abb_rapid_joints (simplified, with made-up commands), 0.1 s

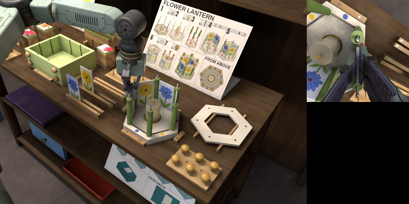R joints -16 99 86 114 80 90 76, 559 -296 118, 0 -1 -100, -11 99 -1, 3. Torso joints 618. Camera -140 -526 701, 75 17 -64, 25 -97 4
MoveAbsJ [-16.4,99.1,85.6,114.2,79.7,89.9,75.6], v10, fine, tool0;
g_MoveTo 3.0;
Set_torso [617.7];

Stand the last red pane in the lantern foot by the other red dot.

MoveAbsJ [-16.3,99.0,85.7,114.1,79.8,89.9,75.7], v10, fine, tool0;
g_MoveTo 0.0;
